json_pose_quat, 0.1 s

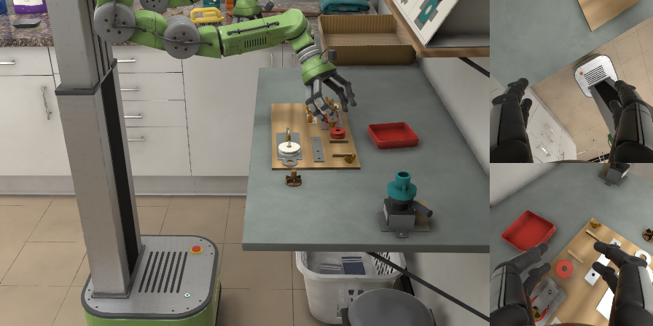R 610 -215 96, 45 -50 -74, -74 -67 1, 69, tips 18 -43 146, 18 42 147, -18 43 146, -18 -43 146. L 362 145 167, 0 -2 -100, -52 -85 1, 126, tips 18 74 147, 18 -74 147, -18 -74 147, -18 74 147. Base. Camera 458 -1664 726, -6 88 -48, 100 5 -3
{"right": {"position": [0.610, -0.215, 0.096], "rotation": [0.150, 0.854, -0.374, 0.328], "gripper": 0.069, "thumb": [0.018, -0.043, 0.146], "index": [0.018, 0.042, 0.147], "middle": [-0.018, 0.043, 0.146], "ring": [-0.018, -0.043, 0.146]}, "left": {"position": [0.362, 0.145, 0.167], "rotation": [0.009, 0.962, -0.272, 0.005], "gripper": 0.126, "thumb": [0.018, 0.074, 0.147], "index": [0.018, -0.074, 0.147], "middle": [-0.018, -0.074, 0.147], "ring": [-0.018, 0.074, 0.147]}, "base": [0.000, 0.000, 0.000]}

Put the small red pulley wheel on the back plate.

{"right": {"position": [0.623, -0.205, 0.078], "rotation": [0.145, 0.855, -0.374, 0.328], "gripper": 0.070, "index": [0.018, 0.043, 0.147], "middle": [-0.018, 0.042, 0.147]}}
